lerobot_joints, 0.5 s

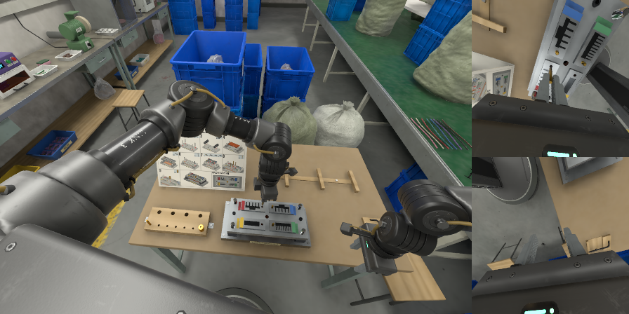R joints 88 42 -120 129 -66 -20 78, 363 -280 185, 0 0 -100, 100 9 0, 52. L joints 84 0 -112 84 -68 -3 -76, 489 22 168, 0 0 -100, -94 -33 0, 7. Torso joints 907. Base. Camera 125 22 800, 63 19 -75, 29 -96 0
{"right_j1.pos": 87.8, "right_j2.pos": 42.0, "right_j3.pos": -119.5, "right_j4.pos": 129.1, "right_j5.pos": -66.1, "right_j6.pos": -20.3, "right_j7.pos": 78.3, "right_grip.pos": 47, "left_j1.pos": 84.3, "left_j2.pos": 0.2, "left_j3.pos": -111.8, "left_j4.pos": 83.9, "left_j5.pos": -67.9, "left_j6.pos": -3.5, "left_j7.pos": -76.5, "left_grip.pos": 6, "t1.pos": 906.8, "forward.pos": 0.0, "left.pos": 0.0, "turn_left.pos": 0.0}

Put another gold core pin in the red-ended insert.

{"right_j1.pos": 87.8, "right_j2.pos": 41.9, "right_j3.pos": -119.5, "right_j4.pos": 129.2, "right_j5.pos": -66.1, "right_j6.pos": -20.3, "right_j7.pos": 78.4, "right_grip.pos": 47, "left_j1.pos": 83.3, "left_j2.pos": -0.3, "left_j3.pos": -112.4, "left_j4.pos": 82.7, "left_j5.pos": -67.2, "left_j6.pos": -4.0, "left_j7.pos": -77.1, "left_grip.pos": 0, "t1.pos": 906.8, "forward.pos": 0.0, "left.pos": 0.0, "turn_left.pos": 0.0}
